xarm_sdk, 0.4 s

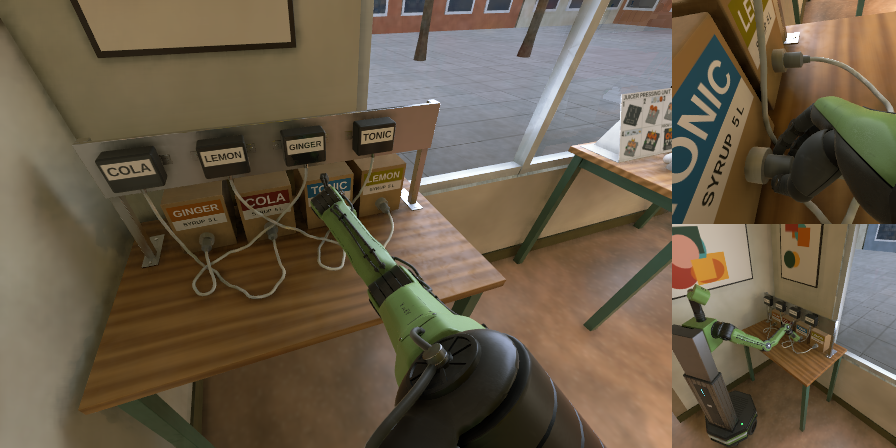R 602 -564 56, 69 -11 -72, -49 -80 -35, 20, tips 12 29 124, 24 64 126, 4 65 126, -10 43 56. Base. Head -46 40. Camera 104 -61 631, 53 -55 -64, -72 -70 0
arm.set_servo_cartesian([602.5, -563.5, 56.0, -153.8, -36.8, -48.1])
arm.set_gripper_position(178)
arm.move_thumb(12.0, 29.4, 123.7)
arm.move_index(23.8, 63.9, 126.2)
arm.move_middle(4.2, 65.1, 125.9)
arm.move_ring(-10.1, 43.3, 55.8)
base.move(0.0, 0.0, 0.0)
head.move(-45.9, 40.2)

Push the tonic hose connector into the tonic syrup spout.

arm.set_servo_cartesian([602.7, -561.8, 56.4, -154.4, -37.8, -46.8])
arm.set_gripper_position(49)
arm.move_thumb(19.2, 62.6, 110.0)
arm.move_index(21.0, 44.3, 119.4)
arm.move_middle(5.3, 46.3, 117.4)
arm.move_ring(-10.1, 43.3, 55.9)
base.move(0.4, 0.0, 0.1)
head.move(-45.8, 40.2)
